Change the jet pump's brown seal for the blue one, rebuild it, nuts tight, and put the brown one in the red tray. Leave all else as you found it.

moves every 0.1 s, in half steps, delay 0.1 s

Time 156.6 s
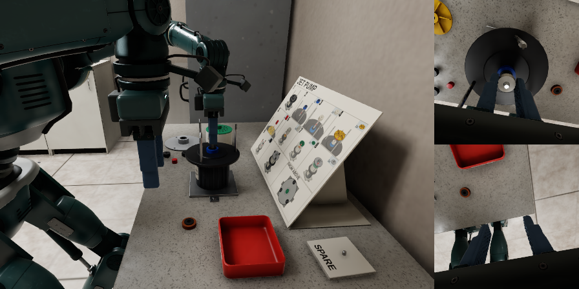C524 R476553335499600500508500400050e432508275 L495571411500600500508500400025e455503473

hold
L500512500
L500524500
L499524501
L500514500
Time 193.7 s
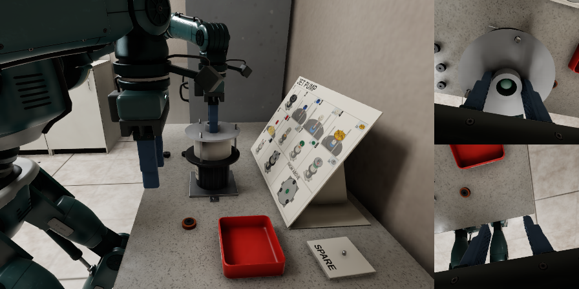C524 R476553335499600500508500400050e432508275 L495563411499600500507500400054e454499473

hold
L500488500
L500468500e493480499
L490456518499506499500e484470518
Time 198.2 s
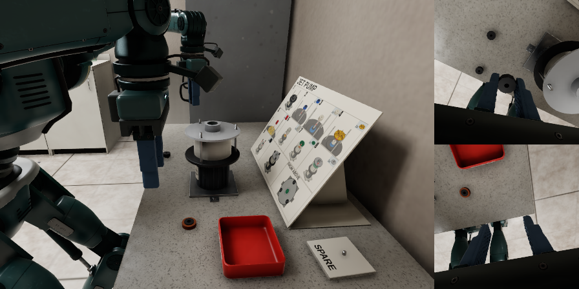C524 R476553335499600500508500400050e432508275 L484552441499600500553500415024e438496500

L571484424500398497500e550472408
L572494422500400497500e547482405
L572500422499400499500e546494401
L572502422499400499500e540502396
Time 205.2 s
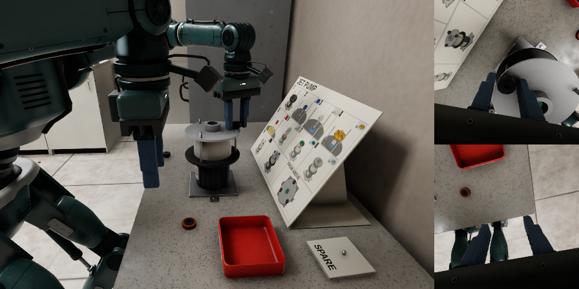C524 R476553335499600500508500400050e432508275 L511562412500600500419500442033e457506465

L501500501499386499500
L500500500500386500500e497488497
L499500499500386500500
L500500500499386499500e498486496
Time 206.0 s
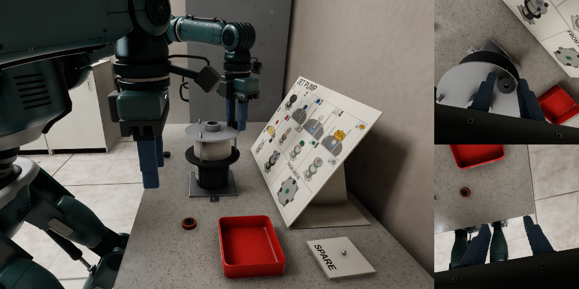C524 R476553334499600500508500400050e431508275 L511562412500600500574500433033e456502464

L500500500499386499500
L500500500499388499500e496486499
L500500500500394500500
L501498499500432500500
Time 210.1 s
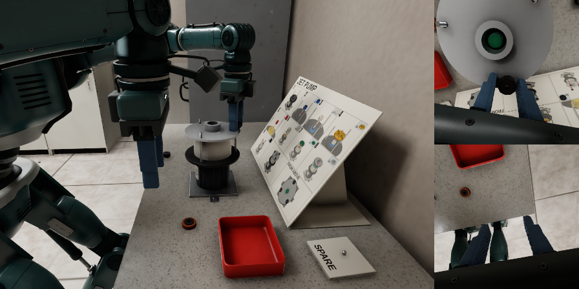C524 R476553335499600500508500400050e432508275 L511562412500600500543500590033e458511466

L500500500500492500500
L500500500500452500500
L500500500500410500500
L500500500500390500500e500492497
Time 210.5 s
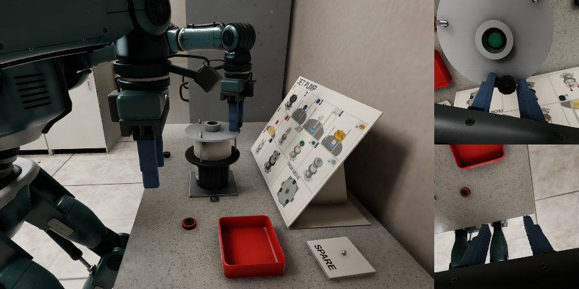C524 R476553334499600500508500400050e432508275 L511562412500600500521500598033e458511466

L500500500500388500500
L500500500500388500500
L500500500500386500500e499492499
L500500500500386500500
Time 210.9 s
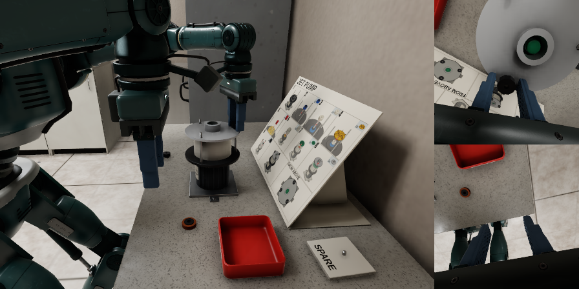C524 R476553335499600500508500400050e432508275 L511562412500600500451500587033e458510466

L500498500499386499500
L500500500499386499500e500494500
L500500500500386500500
L501500499500386500500e497490497
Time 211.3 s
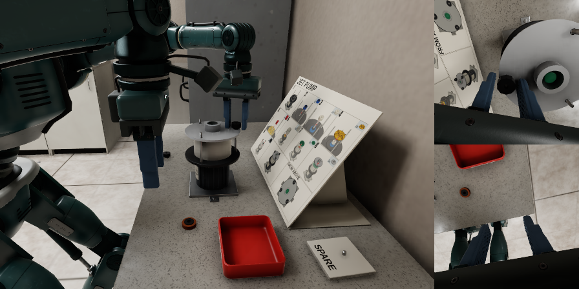C524 R476554335499600500508500400050e432508275 L511562412500600500401500511033e458508466

L500500500500386500500
L500498500500388500500e497488497
L500500500500388500500
L500500500499386499500
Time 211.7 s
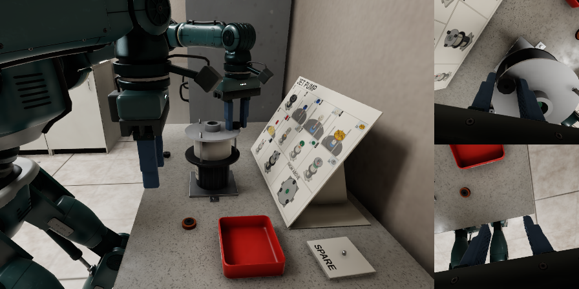C524 R476553335499600500508500400050e432508275 L511562412500600500419500442033e458507465

L500500500499386499500e497490500
L501500501499386499500
L500498500500386500500
L500500500499386501500e498490496
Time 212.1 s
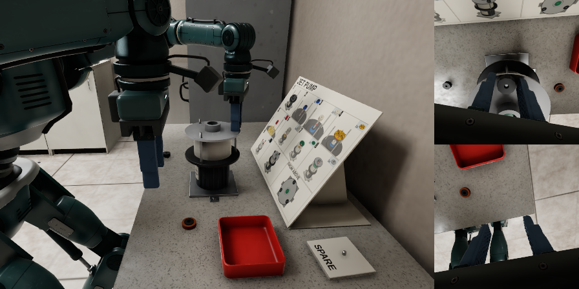C524 R476553335499600500508500400050e432508275 L511562412501600500489500401033e457505465

L500500500497386500500
L500500500499386499500e497484497
L500500500500388500500
L500498500500388500500
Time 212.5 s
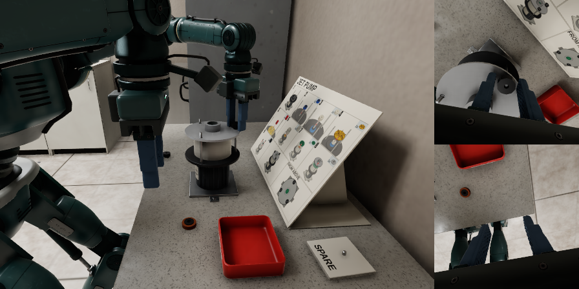C524 R476553335499600500508500400050e432508275 L511562412500600500567500425033e457503464

L500500500499386499500e497484495
L500500500499386499500
L500498500500394500500
L500500500500432500500
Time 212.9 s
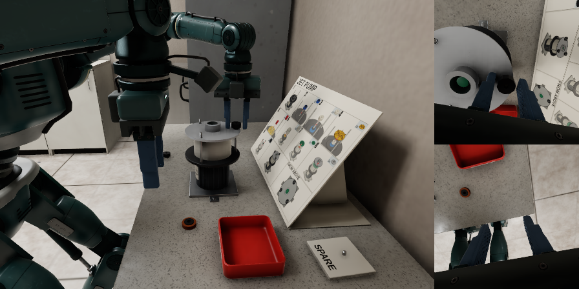C524 R476554335499600500508500400050e432508275 L511562412500600500600500499033e456500463

hold
L500500500
L500500500500500500467
hold
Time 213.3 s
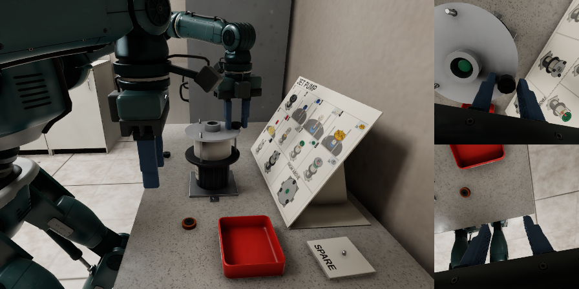C524 R476553335499600500508500400050e432508275 L511562412500600500596500529033e456499463

L500500500
hold
hold
hold
L500500500500546500500
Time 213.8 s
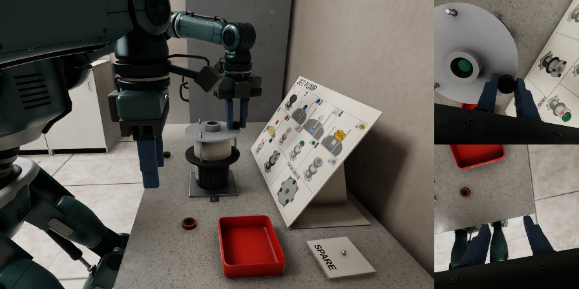C524 R476553335499600500508500400050e432508275 L511562412500600500596500529025e456499463

L500500500500594500500e502506504
L500500500500612500500
L500500500501612501500
L500500500501614501500e503512503
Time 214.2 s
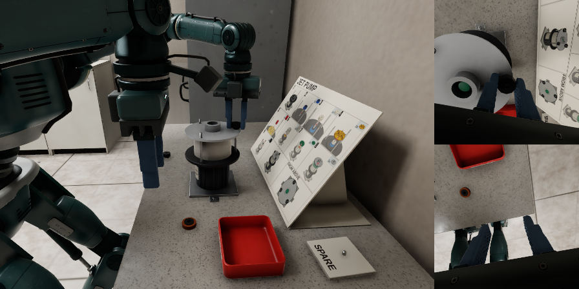C524 R476553335499600500508500400050e432508275 L511562412500600500590500456025e456502464

L500500500501614501500
L500500500501614501500
L500500500501614501500e501512501
L500500500501614501500
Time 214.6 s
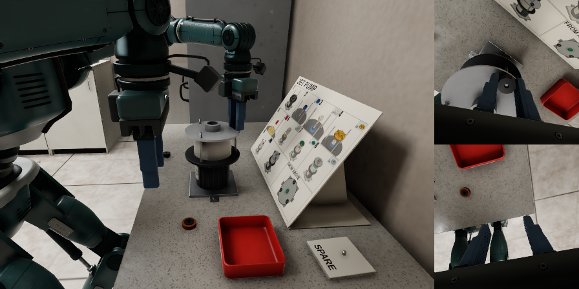C524 R476554335499600500508500400050e432508275 L511562412500600500527500404025e457504465

L500500500503614500500e501506499
L500500500503614500500
L500500500503614500500
L500500500503614500500e501506499
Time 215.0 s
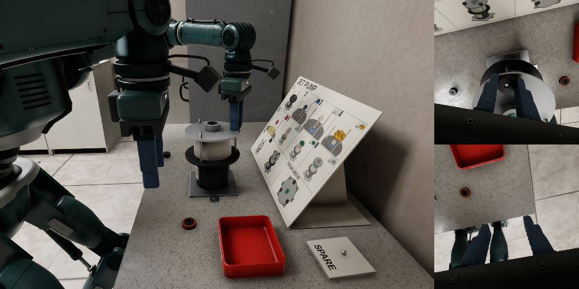C524 R476553335499600500508500400050e432508275 L511562412500600500456500410025e457506465

L500500500503614500500
L500500500501614499500
L500500500500614500500e501504501
L500500500500614500500
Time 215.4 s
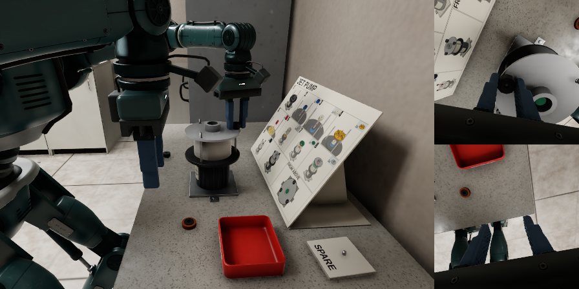C524 R476553334499600500508500400050e432508275 L511562412500600500404500473024e458508466

L500500500500614500500
L500500500500614500500e500504500
L499500499501614499500
L499500499501612499500
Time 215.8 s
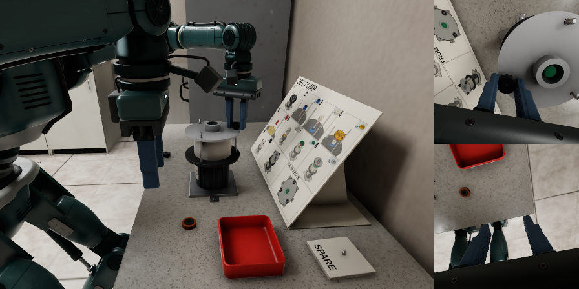C524 R476554334499600500508500400050e432508275 L511562412500600500415500553024e458509466

L499500499501614501500
L499500499501614501500e501506499
L499500499501614501500
L499500499501614501500e500498497
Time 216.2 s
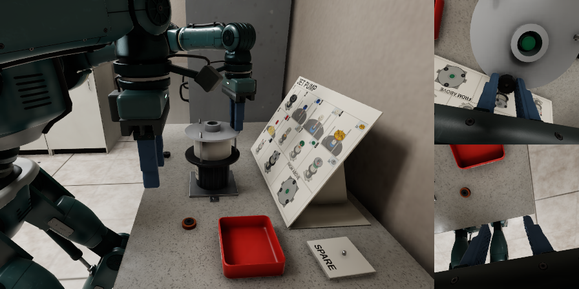C524 R476553335499600500508500400050e432508275 L511562412500600500482500598024e458511466

L499500499501606501500
L499500499501568501500
hold
L499500499500504500500
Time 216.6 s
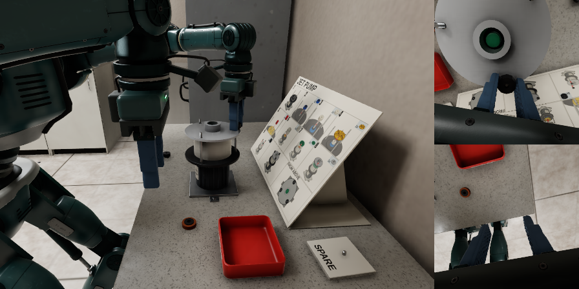C524 R476553335499600500508500400050e432508275 L511562412500600500542500591024e458511466

hold
hold
L499500499500500500512
hold
hold
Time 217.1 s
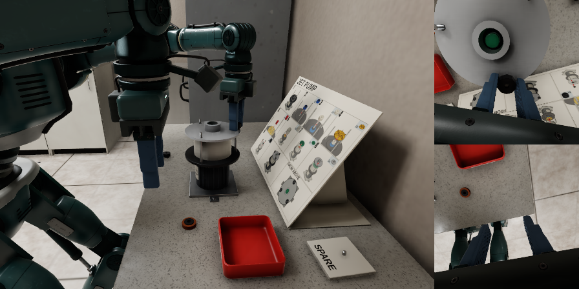C524 R476553335499600500508500400050e432508275 L511562412500600500543500590031e458511466

hold
L501498501
L501480501
L497460506500494500500
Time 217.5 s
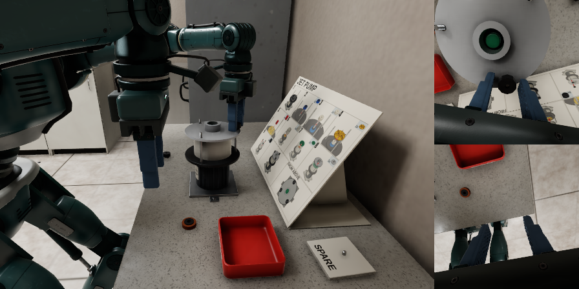C524 R476553335499600500508500400050e432508275 L511561412500600500543500590036e458511466

L483454531500472500500
L468460560500444500500e478472569
L456476582500416500500e470478591
L454490588500398500500e463490596
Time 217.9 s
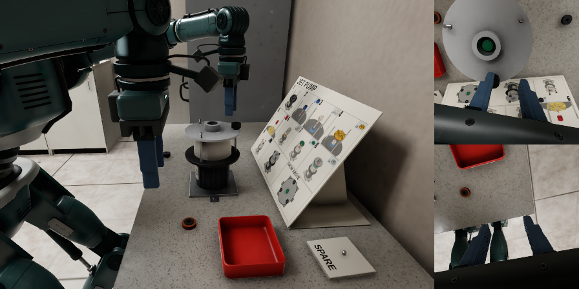C524 R476553335499600500508500400050e432508275 L506553421500600500516500599036e456507473

L453500589499392501500e457494593
L453504589499390501500e451494588
L453514589500388503500e448500582
L454528585501388501500e446506575
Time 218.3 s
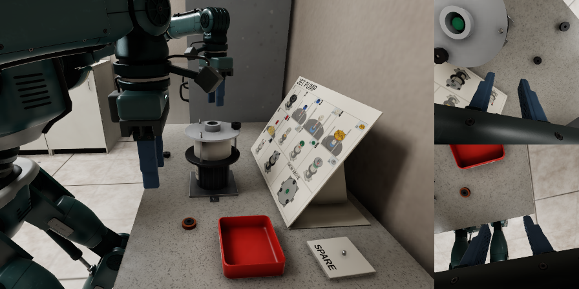C524 R476553335499600500508500400050e432508275 L495554442500600500432500573036e444505497

L459548576501390501500
L464564567500390500500
L473580554500390500500
L481590539500388500500e477532528
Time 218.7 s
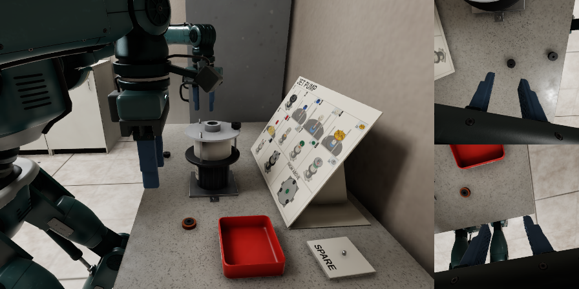C524 R476553335499600500508500400050e431508275 L487566457501600500400501501036e434510510

L487596523499388501500e488528516
L491598516500396500500e495528509
L495592509500430500500
L499580504500466500500
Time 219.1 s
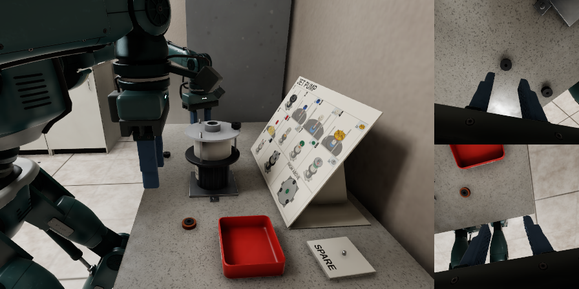C524 R476554334499600500508500400050e432508275 L485585460500600500421500439036e432515512

L500548500
hold
L500500500500500500500
L500498500
L501504501
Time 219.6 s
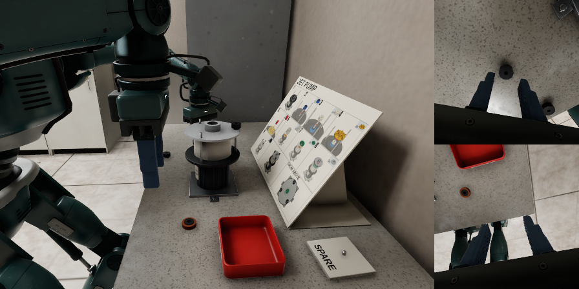C524 R476553334499600500508500400050e432508275 L485593460500600500426500432036e433520512

L503532500
L501558499
L500552500
L501526501
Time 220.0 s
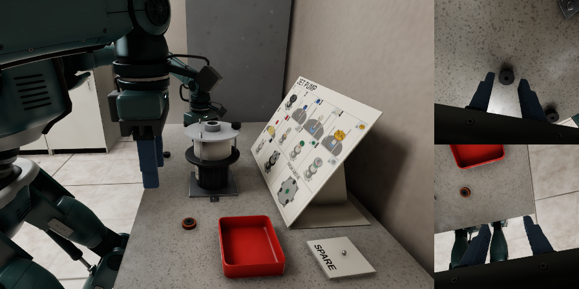C524 R476553335499600500508500400050e432508275 L485599460500600500427500432036e434522511

L500508500
hold
hold
L500500500500500500463
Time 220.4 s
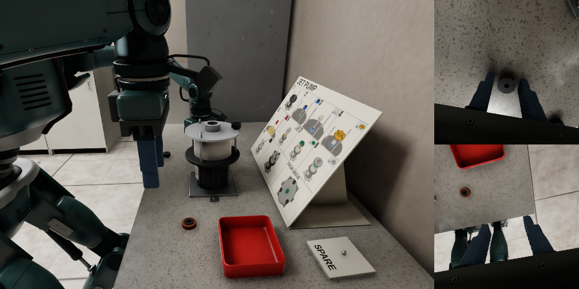C524 R476553335499600500508500400050e432508275 L485603460500600500427500432036e435524511

hold
hold
hold
hold
